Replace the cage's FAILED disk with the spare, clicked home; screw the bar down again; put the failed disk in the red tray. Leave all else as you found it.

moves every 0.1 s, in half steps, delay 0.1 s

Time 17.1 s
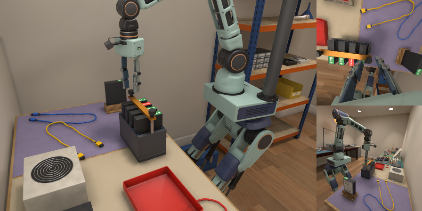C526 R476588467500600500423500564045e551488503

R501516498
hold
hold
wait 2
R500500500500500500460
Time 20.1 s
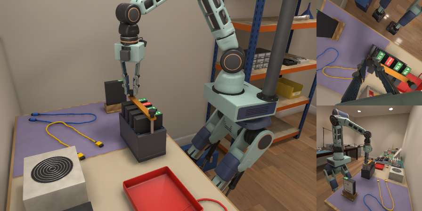C526 R476590467500600500598500480023e542492518

R501502498499384497500
R502502497499386497500e474520533
R502504497500386496500
R502504497500386496500
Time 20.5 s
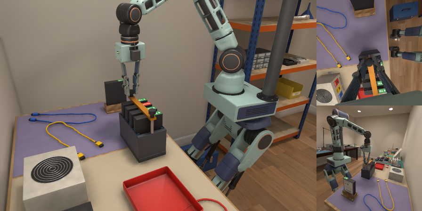C526 R476590467499600500578501563023e538495524

R502504497500386496500
R502504497500410496500
R502504497500456496500
hold
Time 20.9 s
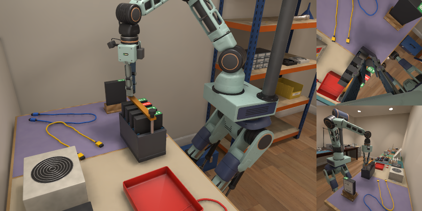C526 R476590467499600500517500598023e534499531

R502504497501500498500
hold
R502504497501502498511
hold
hold
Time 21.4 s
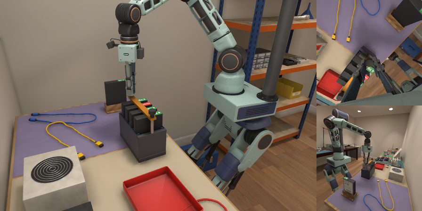C526 R476590467500600500516500599025e533500531

hold
R500500500500526500500e502498497
R500500500500572500500
R500498500502604501500
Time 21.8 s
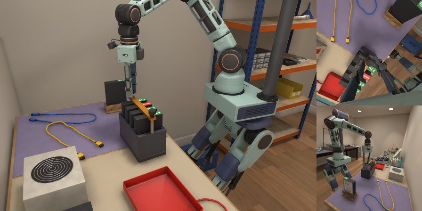C526 R476590467500600500531500595034e533500530

R500498500501614503500
R499498502501614503500
R499498502499616502500
R500500500499614502500e516486475
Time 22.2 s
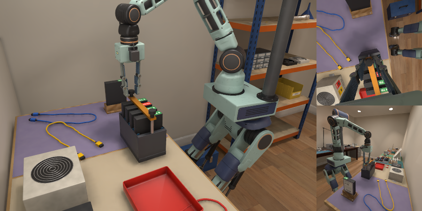C526 R476590467500600500592500538034e538495523

R500500500502614501500
R499500502502614501500
R500498500501614503500
R502498501499614502500
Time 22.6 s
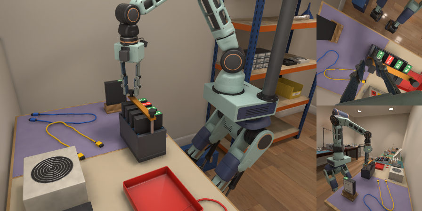C526 R476590467500600500589500454034e542492517

R500500500499614502500
R500500500500616500500
R500500500500614500500e507498485
R500500500501614503500
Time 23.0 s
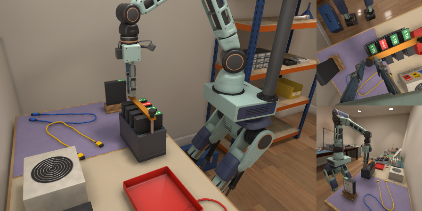C526 R476590467500600500521500402034e545490512

R500500500501614503500
R501498498500614500500
R500500500500614500500
R500500500501614503500
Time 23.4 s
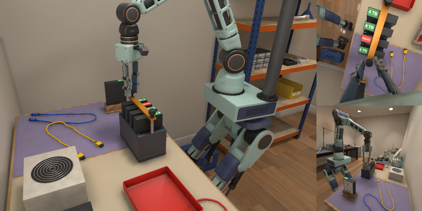C526 R476590467500600500439500421034e547489508

R500498500501614503500
R500498500499616502500e503498492
R499500502500614500500
R499502502500616500500
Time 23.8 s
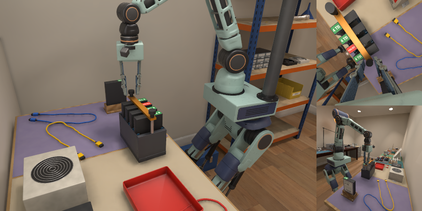C526 R476590467500600500400500495034e549489505

R501500498501616503500
R500500500501588503500
R500500500500542500500
hold
